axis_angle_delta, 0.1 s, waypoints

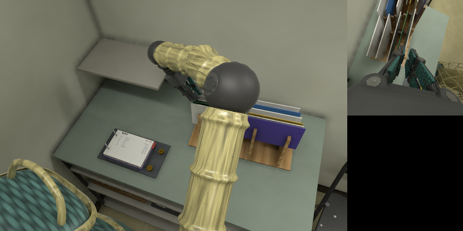R 763 4 342, 3 -52 -85, -100 -6 0, 12. Base. Camera 91 -293 1213, 51 31 -80, 39 -92 -11

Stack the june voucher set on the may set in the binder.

position: -0.1 -0.2 -1.7; rotation: 0.84 -0.24 0.48 0.5
base: 0.0 0.0 0.0
